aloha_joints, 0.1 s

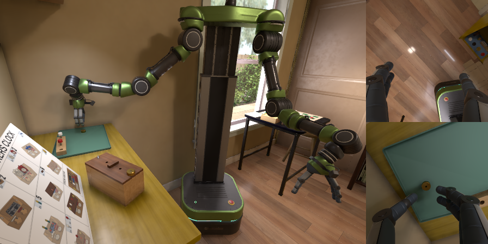R joints 74 43 55 -39 -95 -93, 189 -849 891, 3 -2 -100, 97 26 2, 37, tips 0 -28 146, 12 26 147, -12 27 147. L joints 16 22 67 41 -100 58, 613 281 767, 22 -6 -97, -25 -97 0, 126, tips 0 75 145, 12 -74 147, -12 -74 147. Torso joints 615. Base. Camera 1159 -274 1258, -94 2 -34, 1 100 3
[0.279, 0.387, 1.177, 0.714, -1.738, 1.014, 1.00, 0.000, 0.075, 0.145, 0.012, -0.074, 0.147, -0.012, -0.074, 0.147, 1.299, 0.748, 0.960, -0.677, -1.664, -1.627, 0.29, 0.000, -0.028, 0.146, 0.012, 0.026, 0.147, -0.012, 0.027, 0.147, 0.615, 0.000, 0.000, 0.000]

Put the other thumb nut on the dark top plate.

[0.280, 0.387, 1.178, 0.714, -1.739, 1.014, 1.00, 0.000, 0.075, 0.145, 0.012, -0.074, 0.147, -0.012, -0.074, 0.147, 1.300, 0.768, 0.917, -0.680, -1.660, -1.636, 0.29, 0.000, -0.028, 0.146, 0.012, 0.026, 0.147, -0.012, 0.027, 0.147, 0.615, 0.000, 0.000, 0.000]
